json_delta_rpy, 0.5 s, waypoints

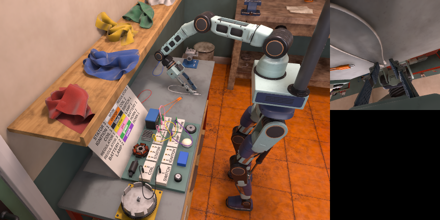R 420 -112 823, -73 22 -64, -29 -96 1, 41. Base. Camera 244 1104 1721, 21 -72 -66, -97 -25 -3

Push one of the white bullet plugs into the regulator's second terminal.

{"arm": {"position": {"x": 0.8, "y": -0.6, "z": 5.0}}}
